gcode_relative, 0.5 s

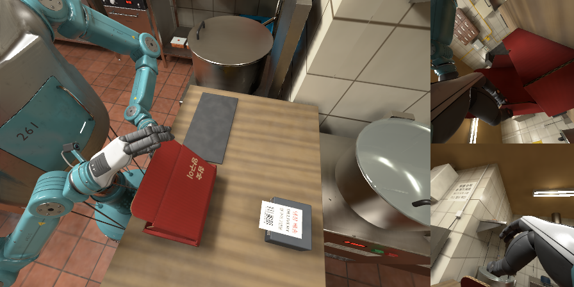R 438 -1 302, 58 72 -39, 54 2 84, 58, tips 15 10 124, 21 83 125, 4 83 125. L 444 49 139, 100 -2 -6, 1 97 -24, 0, tips 15 -29 124, 21 -41 122, 5 -45 124. Camera 605 -188 649, -12 50 -85, 97 23 -1

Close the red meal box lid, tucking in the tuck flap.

T1 G91 G1 X-12.9 Y4.1 Z-37.0 A0.4 B0.2 C-0.1 S57.8
